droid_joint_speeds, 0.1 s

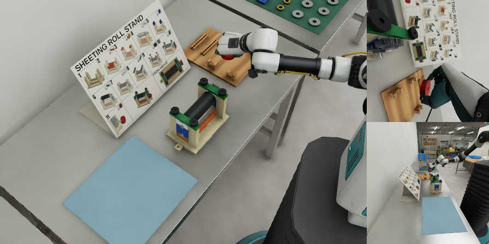R joints -8 46 101 12 -52 1, 437 -529 148, 9 -53 -84, 99 14 2, 22, tips 15 20 124, 15 71 125, 6 45 63, -10 43 56, -22 42 51. Torso joints 451. Base. Camera 268 519 1233, 17 -55 -82, -95 -30 0

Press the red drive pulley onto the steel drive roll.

[-0.09, 0.22, -0.03, 0.65, 0.20, 0.39, 0.92, 0.000, 0.000, 0.000, 0.000, 0.000, 0.000, 0.000, 0.000, 0.000, 0.000, 0.000, 0.000, 0.000, 0.000, 0.000, 0.000, 0.000, 0.000, 0.00]
